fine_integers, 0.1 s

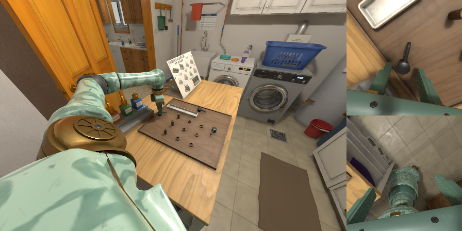R 432 -115 260, 0 0 -100, 0 -100 0, 110. L 398 599 49, -1 1 -100, -35 -94 0, 45. Base. Head 55 39. Camera 131 70 483, 45 63 -63, 82 -57 0
43196,-11499,26036,31404,8,20,11000,39794,59932,4882,-30888,5525,144,4543,0,0,0,9590,6833

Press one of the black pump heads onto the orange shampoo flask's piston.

43215,-11481,26028,31405,9,23,11000,39896,60030,3025,-30879,5524,153,4543,0,12,0,9586,6833
